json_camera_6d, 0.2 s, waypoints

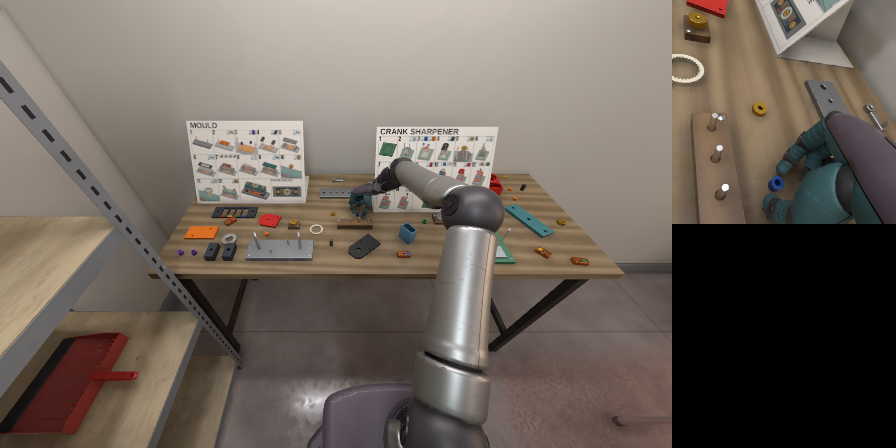R 82 -42 924, -11 80 60, -79 -43 43, 12, tips 15 28 124, 15 65 126, 6 44 74, -10 40 66, -22 39 59. Base. Head 0 45. Camera 1417, 0 -71 -71
{"arm": {"position": [0.082, -0.042, 0.924], "rotation": [-0.603, 0.424, -0.675, -0.790, -0.433, 0.434], "gripper": 0.012, "thumb": [0.015, 0.028, 0.124], "index": [0.015, 0.065, 0.126], "middle": [0.006, 0.044, 0.074], "ring": [-0.010, 0.040, 0.066], "little": [-0.022, 0.039, 0.059]}, "base": [0.000, 0.000, 0.000], "head": [0.001, 0.782]}

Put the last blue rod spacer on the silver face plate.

{"arm": {"position": [0.082, -0.042, 0.924], "rotation": [-0.604, 0.424, -0.676, -0.790, -0.432, 0.435], "gripper": 0.003, "thumb": [0.015, 0.033, 0.124], "index": [0.016, 0.059, 0.126], "middle": [0.006, 0.044, 0.074], "ring": [-0.010, 0.040, 0.065], "little": [-0.021, 0.039, 0.059]}, "base": [0.000, 0.000, 0.000], "head": [0.001, 0.782]}
